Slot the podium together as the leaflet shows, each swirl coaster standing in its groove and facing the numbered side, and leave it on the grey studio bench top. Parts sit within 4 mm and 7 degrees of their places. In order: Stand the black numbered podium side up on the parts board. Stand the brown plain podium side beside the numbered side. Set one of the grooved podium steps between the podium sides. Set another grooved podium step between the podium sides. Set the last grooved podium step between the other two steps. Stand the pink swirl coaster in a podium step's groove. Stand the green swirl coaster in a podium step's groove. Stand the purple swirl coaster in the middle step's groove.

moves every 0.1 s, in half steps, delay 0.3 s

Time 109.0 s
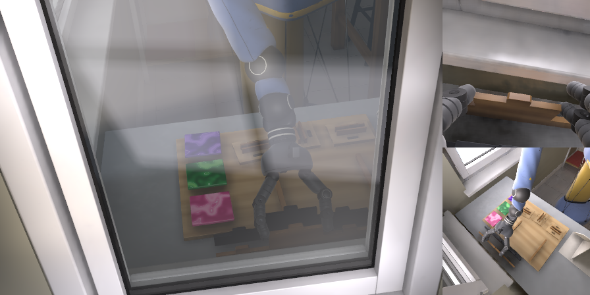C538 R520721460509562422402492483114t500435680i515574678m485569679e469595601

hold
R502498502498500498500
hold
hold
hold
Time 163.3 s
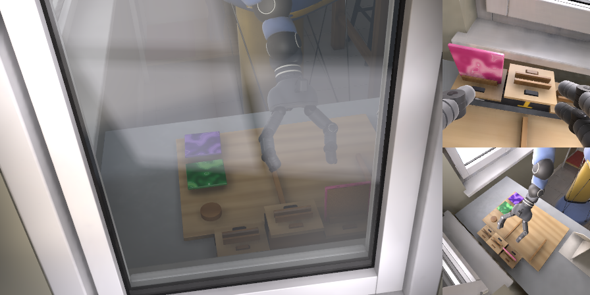C538 R523700490507564424402489482105t500435677i515563678m485563678e451580618

R406522546506500501500
R405522538506502501500
R401524534506502501500
R402526528508502501500
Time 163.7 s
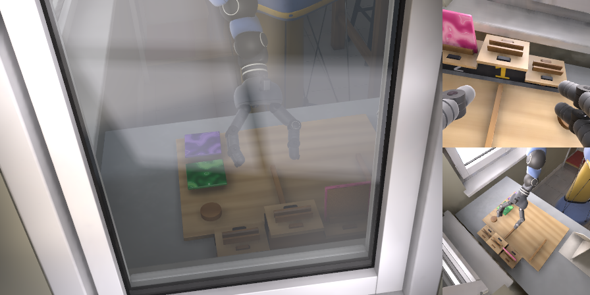C538 R504705501507567426402490482105t500435677i515563678m485563678e435581629

R406528524508502501500
R419536518
R437542517504500502500
R463538510
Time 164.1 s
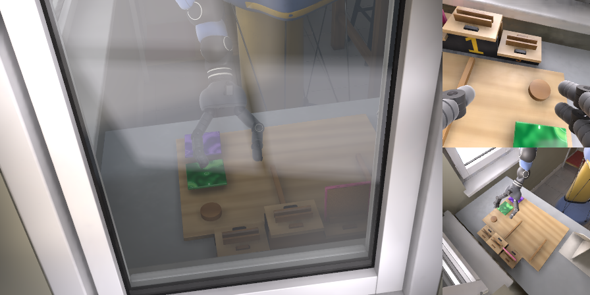C538 R483711509506571430402490482105t500435677i515563678m485563678e426580638

R486528505
R498514504500502500500
hold
hold
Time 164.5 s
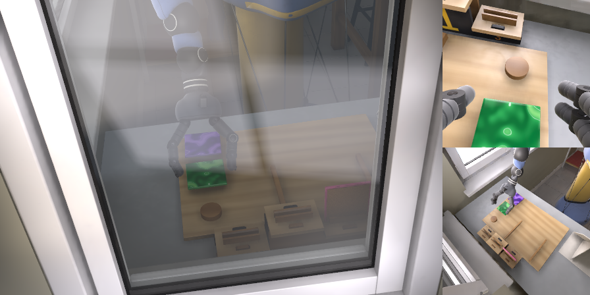C538 R469720512506573432402491482105t500435677i515563678m485563678e422582640

hold
R504508502500498500500
R506518501500498502500
R504526502498498502500
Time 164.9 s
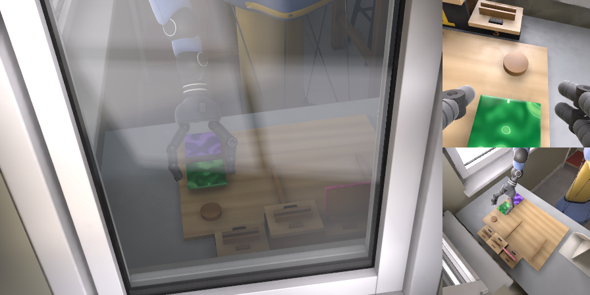C538 R469722512505573432402491483105t500435677i515563678m485563678e422583640

R504524502
R502522502
R500516502
R500508502
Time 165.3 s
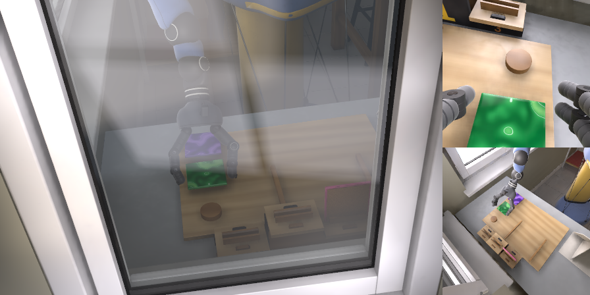C538 R470726512505573432402490481105t500435677i515563678m485563678e422586638

hold
R500496504
hold
Rt500508501m500493501
